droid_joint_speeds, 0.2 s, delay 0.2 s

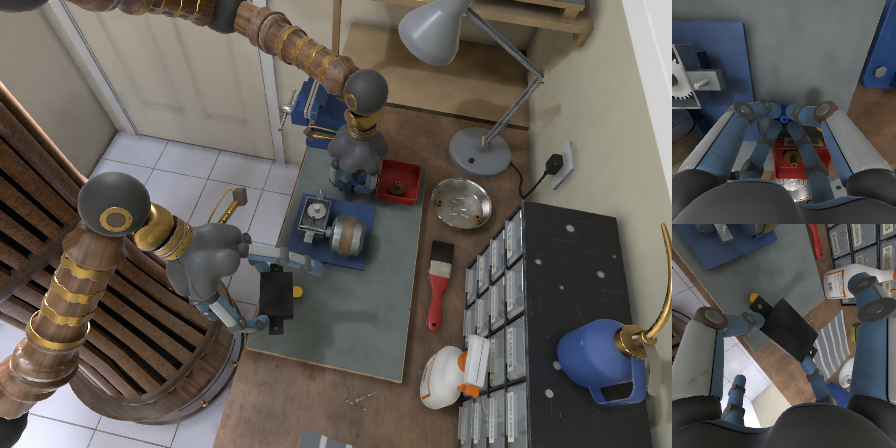R joints 7 25 -70 126 -1 -109 114, 502 166 201, 53 21 -82, 61 -77 20, 82, tips 0 -51 179, 115 0 177, 0 51 179, -115 0 177. L joints -80 -55 82 114 55 -97 -9, 467 543 71, 0 0 -100, -92 39 0, 16, tips 0 17 179, 19 0 179, 0 -19 179, -20 0 179. Torso joints 492. Camera 722 25 876, -24 43 -87, 83 55 4

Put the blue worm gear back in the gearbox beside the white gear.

[0.00, 0.00, 0.00, 0.00, 0.00, 0.00, 0.00, 0.65, 0.000, 0.000, 0.000, 0.000, 0.000, 0.000, 0.000, 0.000, 0.000, 0.000, 0.000, 0.000, 0.00, -0.01, 0.01, 0.01, 0.01, -0.01, 0.00, 0.99, 0.000, -0.039, -0.020, -0.057, 0.000, -0.029, 0.001, 0.056, -0.031, 0.051, 0.000, -0.030, 0.000]
